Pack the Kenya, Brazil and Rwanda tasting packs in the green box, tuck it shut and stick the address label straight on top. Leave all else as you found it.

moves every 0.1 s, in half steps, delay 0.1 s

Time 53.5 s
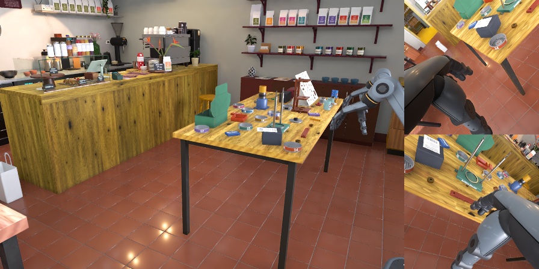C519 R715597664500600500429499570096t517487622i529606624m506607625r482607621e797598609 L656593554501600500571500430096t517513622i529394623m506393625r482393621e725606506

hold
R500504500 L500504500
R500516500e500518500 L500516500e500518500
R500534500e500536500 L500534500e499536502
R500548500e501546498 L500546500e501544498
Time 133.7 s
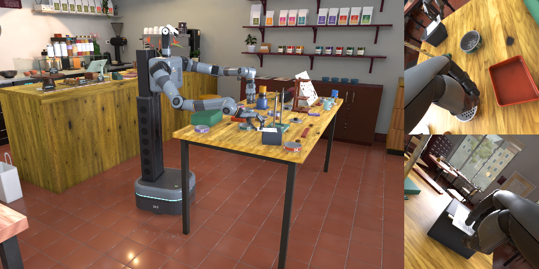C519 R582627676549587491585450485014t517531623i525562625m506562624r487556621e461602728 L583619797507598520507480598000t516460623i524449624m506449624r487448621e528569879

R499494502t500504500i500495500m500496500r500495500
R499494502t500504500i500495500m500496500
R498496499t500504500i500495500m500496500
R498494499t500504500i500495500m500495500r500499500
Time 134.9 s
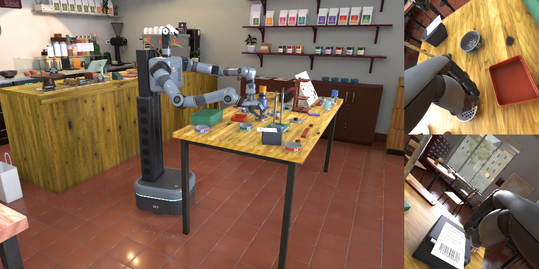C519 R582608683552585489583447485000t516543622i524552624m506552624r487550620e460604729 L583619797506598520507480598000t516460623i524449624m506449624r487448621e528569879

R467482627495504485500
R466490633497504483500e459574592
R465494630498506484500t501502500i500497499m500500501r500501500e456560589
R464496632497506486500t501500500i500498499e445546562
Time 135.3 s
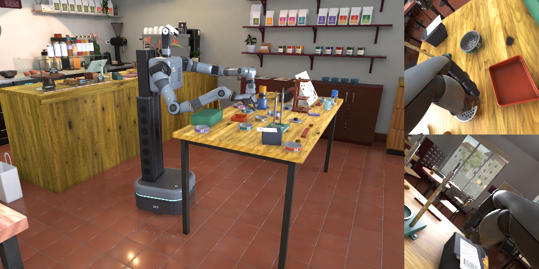C519 R576604707560579486577439483000t516542622i524552625m506552624r487550620e451619746 L583619797506598520507480598000t516460623i524449624m506449624r487448621e528569879

R466498633495504485500e439534539
R469500635497504483500e443528532
R472500637497504483500e453522529
R479502637497502486500e465514525
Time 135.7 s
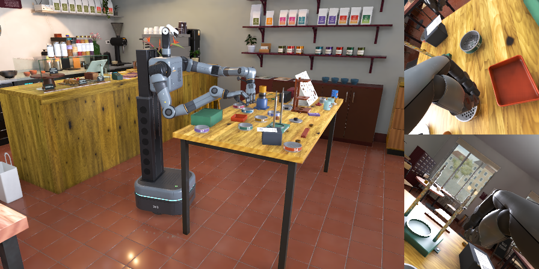C519 R569603735567571480569430482000t516541623i524552624m506552624r487551620e439625754 L583619797506598520507480598000t516460623i524449624m506449624r487448621e528569879

R483504639497502486500e476508518
R487506640498502484500e490504505
R491510635497502483500t501503499e508498488
R494510618497502486500e525490476
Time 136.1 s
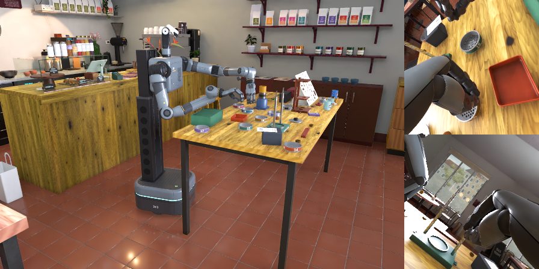C519 R566604765574563477560422482000t516541623i524552624m506552624r487551620e437626755 L583619797506598520507480598000t516460623i524449624m506449624r487448621e528569879

R497508596498502489500e531488485
R500506555e521494497
R501502520
hold
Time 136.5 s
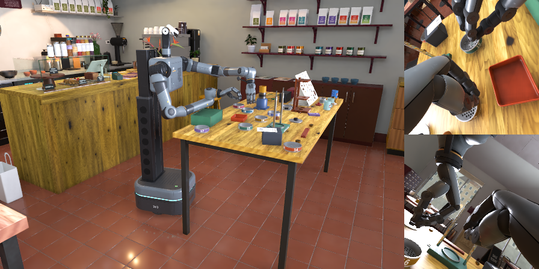C519 R566605781578557475555418483000t517541623i524552624m506552624r487551620e441625754 L583619797506598520507480598000t516460623i524449624m506449624r487448621e528569879

hold
hold
hold
R498500499
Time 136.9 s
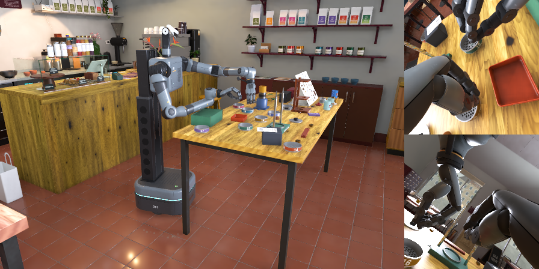C519 R566605781578558475555418483000t517541623i524552624m506552624r487551620e441625754 L583619797507598520507480598000t516460623i524449624m506449624r487448621e528569879

hold
hold
hold
R503490471501498503500t501502500r500501500
R507482438501498506500t500497500i500503500m500505500r499506501
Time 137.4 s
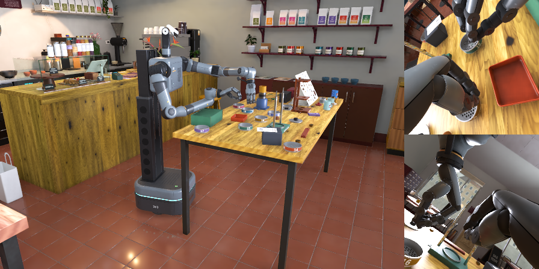C519 R566605781578558475555418483000t517541623i524552624m506552624r487551620e441625752 L583619797507598520507480598000t516460623i524449624m506449624r487448621e528569879

R510482408502498508500t500487501i501513501m500513500r499511501
R510486387502496511500t500480501i502517501m500518500r498521501e490482439
R508496378502496511500t500482501i502517500r498517500e488476427
R508508381502496511500t500489500i501512500m500511500e484472430
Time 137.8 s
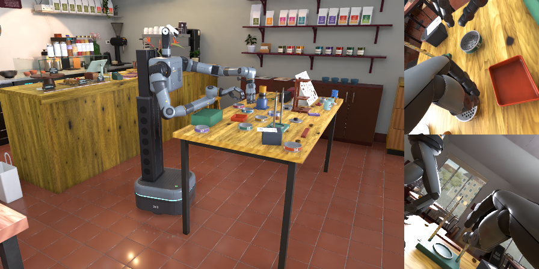C519 R568602760574563478561423483022t517527624i525565625m506566624r486566622e439621740 L583619797507598519507480598000t516460623i524449624m506449624r487448621e528569879

R510520382502496511500r500505499e484470437
R513528382502498511500i500503500e486466438
R515534383502498511500r500501500
R518534385504496512500
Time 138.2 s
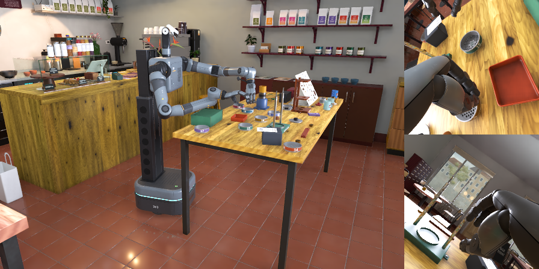C519 R570607734569570481568428483037t516520624i526574625m506574624r485574621e436614727 L583619797507598519507480598000t516460623i524449624m506449624r487448621e528569879

R520532386504496512500
R517528382502496511500
R516524381502496511500
R513522382502496511500
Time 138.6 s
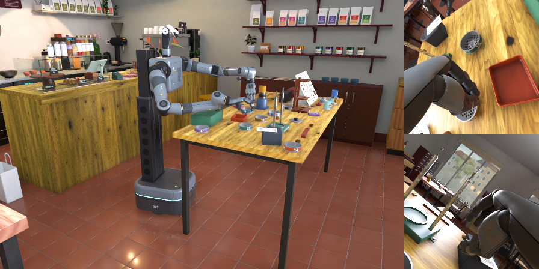C519 R574614709563576485574435484038t516520624i526574625m506574624r485574621e437603715 L583619797507598519507480598000t516460623i524449624m506449624r487448621e528569879

R512522383502496511500
R511524385504496512500
R510528401503496509500
R510534423502498508500
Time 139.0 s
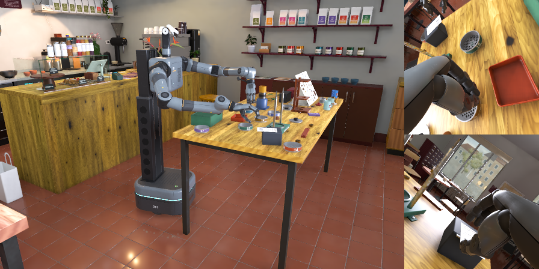C519 R576619684557581489580442485038t516520624i526574625m506574624r485574621e443588706 L583619797507598520507480598000t516460623i524449624m506449624r487448621e528569879

R514542457
R521542483
R525538498
R527524499
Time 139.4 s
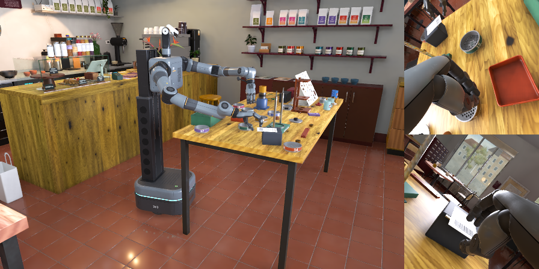C519 R580627676555583490582444486038t516520624i526574625m506574624r485574621e451587709 L583619797507598520507480598000t516460623i524449624m506449624r487448621e528569879

R517510499
Lt501497500
hold
hold
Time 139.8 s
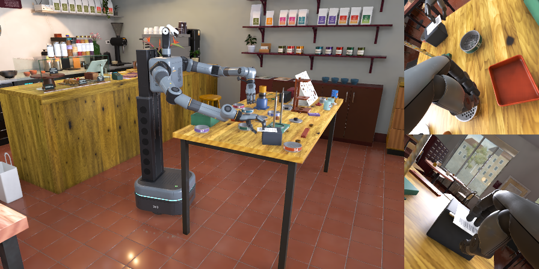C519 R583630675555583490582444486038t516520624i526574625m506574624r485574621e454587710 L583619797506598520507480598000t516460623i524449624m506449624r487448621e528569879

Lt501497499
hold
hold
R499498502
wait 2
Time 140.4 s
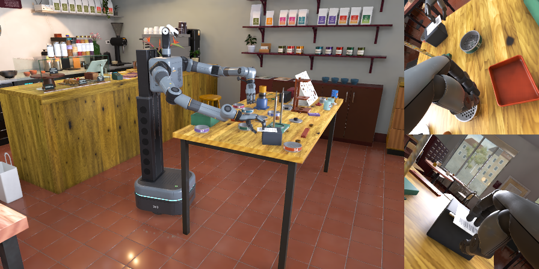C519 R583629676555583490582444486038t516520624i526574625m506574624r485574621e454587710 L583619797507598520507480598000t516460623i524449624m506449624r487448621e528569879

R500500500
hold
R503500499t500506500i499494500m500495500r500495500
R507500497
R507498497i499494500m500495500r500495500
R504496498t500505500i499494500m500495500r500495500
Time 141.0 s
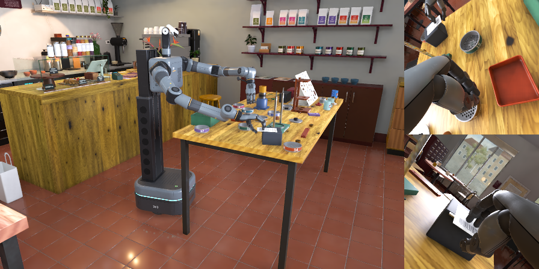C519 R584629675555583490582444485028t517524624i526569625m506570624r485570621e455586711 L583619797507598520507480598000t516460623i524449624m506449624r487448621e528569879

R498494499t500504500i499494500m500495500r500495500
R497494501t500504500i499494500m500495500r500495500
R497494501t500505500i499494500m500495500r500495500
R500492500t500505500i499494500m500495500r500495500
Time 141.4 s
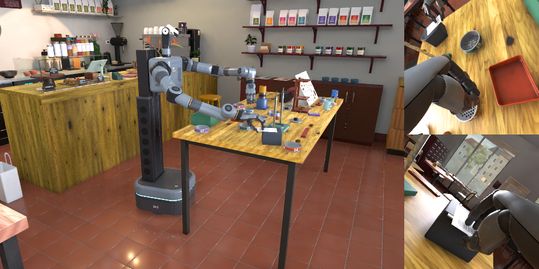C519 R584628675555583490582444486018t517529624i525562625m506564624r486564621e455586710 L583619797507598520507480598000t516460623i524449624m506449624r487448621e528569879

R500494500t500505500i499493500m500495500r500495500
R497494501t500505500i500498499m500495500r500495500
R497496501t500506500m500495500r500495500
R497496501t500506500m500495500r500495500
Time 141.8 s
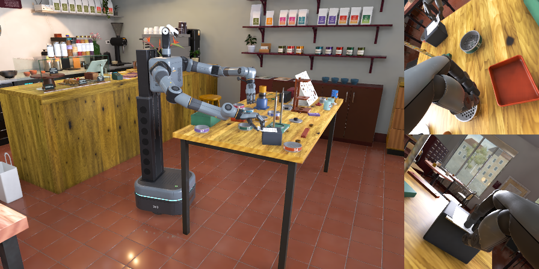C519 R584627675555583490582444486007t517534624i524558625m506558625r486558621e454585709 L583619797506598520507480598000t516460623i524449624m506449624r487448621e528569879

R500496500t500506500m500499500r500495500 Li500502500
Rt500504499m500498499r500496500 Lt500498499
R500500500t501507497i500497499m500497498
R500500500t502512495i499494498m500495498r500497499 Li500502499
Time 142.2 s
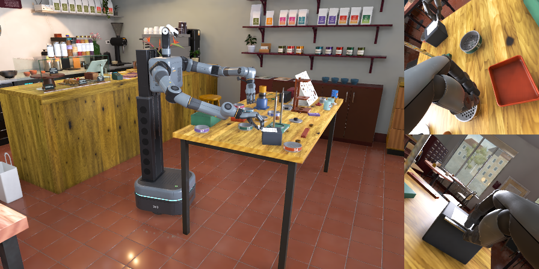C519 R583626675555583490581444486003t516538624i524558624m506558625r487554622e454585709 L583619797507598520507480598000t516460623i524449625m506449624r487448621e528569879

R502492501t502515494i499492497m500494497r500496498
R503478499
R504462501t502512496r500496498
R506452499t502510496r500499500
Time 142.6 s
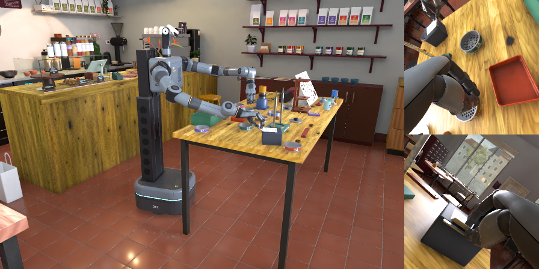C519 R584622675555583490582444486000t517544622i524556624m506556624r487551620e454582708 L583619797506598520507480598000t516460623i524449625m506449624r487448621e528569879

R506440499i499493498m500495498 Li500502499
R504436498
R500430500r500499500
R494424501t501509497e486436477
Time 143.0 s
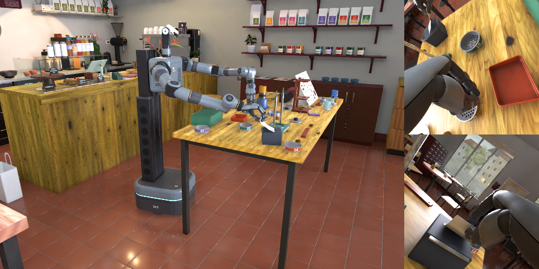C519 R585611675555583490581444486000t517543622i524555624m506555624r487551620e453573704 L583619797506598520507480598000t516460623i524449624m506449624r487448621e528569879

R492438502e488448482
R494468501 Lt501497500
hold
hold
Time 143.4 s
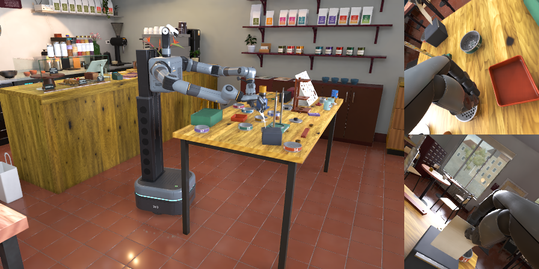C519 R584600675555583490581444486000t517543622i524555624m506555624r487550620e451566702 L583619797507598520507480598000t516460623i524449624m506449624r487448621e528569879

hold
R500500500
B499500500
B493500497
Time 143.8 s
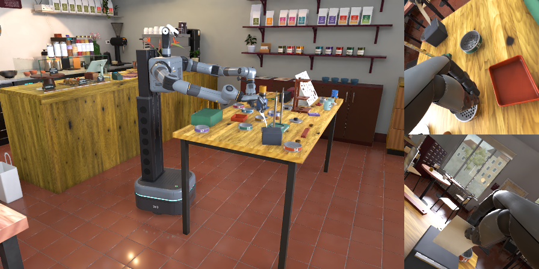C519 R584601675555583490582444486000t517543622i524555624m506555624r487550620e451566702 L583619797506598520507480598000t516459623i524448624m506449624r487448621e528569879

Ri499492497r500499500 B481500493
B467500487
Lt501498499 B455501480
R483488501 L484490502 B447502475
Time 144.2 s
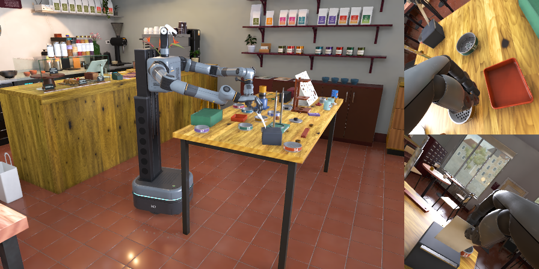C519 R570602675554583489582445484000t517543622i524555624m506555624r487549620e436566705 L572620797506598519510480598000t516459623i524448624m506449624r487448621e517569880

B441502474
B438502476
B439502477
B444502479
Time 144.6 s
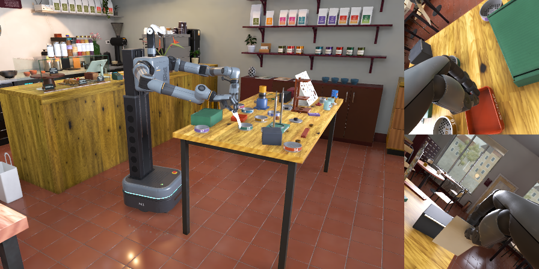C519 R535600672554583485580444478000t517543622i524555624m506555624r487549620e402566712 L546619794508598519516480597000t516460623i524448624m506449624r487448621e496569881

B452502483
R503502499 L503500499 B461501488
B474501493
B488501498
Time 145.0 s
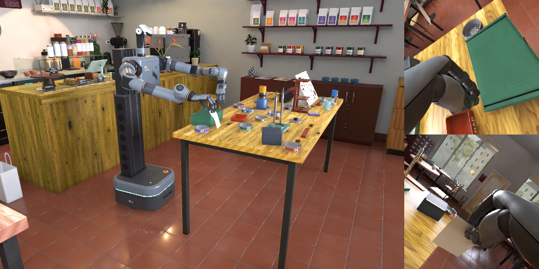C519 R509600673554583482578444474000t517543622i524555624m506555624r487549620e381566719 L525619794510598518521480596000t516460623i524448624m506449624r487448621e482569883

hold
R508508498
hold
hold
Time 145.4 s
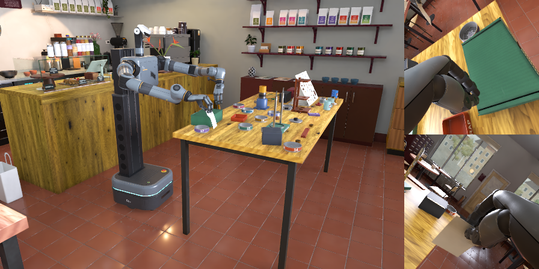C519 R509601673553583482579444474000t517543622i524555624m506555624r487549620e381566719 L525620794509598519521480596000t516460623i524448624m506449624r487448621e482569883

hold
hold
hold
R501506534499500497500 B500500500
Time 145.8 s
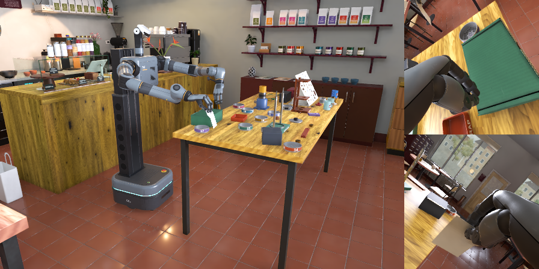C519 R508600674553583482579444474000t517543622i524555624m506555624r487549620e380566719 L525619794509598518521480596000t516460623i524448624m506449624r487448621e482569883

R497504574497502493500
R494504601495504492500 Lt501497499
R494502611495504490500
R497506618496504488500
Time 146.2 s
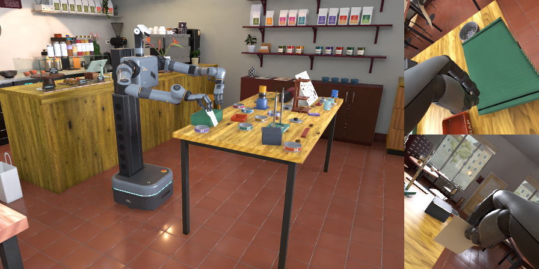C519 R508601690556580480576440474000t517543622i524555624m506555624r487549620e374582722 L525619794509598518521480596000t516459623i524448624m506449624r487448621e482569883

R497508618496504488500e486578536
R497506618495504490500e492568538
R496506619495504490500t501508497i499492496e498566544
R495506621496504488500e503564550
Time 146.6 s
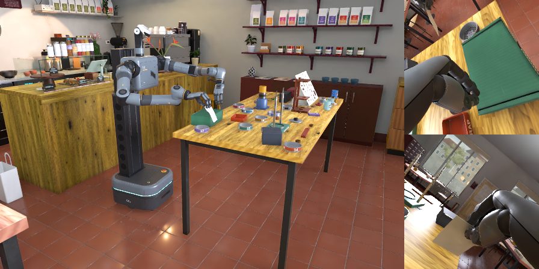C519 R507603715562574475570433474000t517543622i524555624m506555624r487549620e371598731 L525619794509598519521480596000t516459623i524448624m506449624r487448621e482569883

R496506619496504488500
R496506619497502491500
R496508619497502491500
R497508618495502490500e516544556
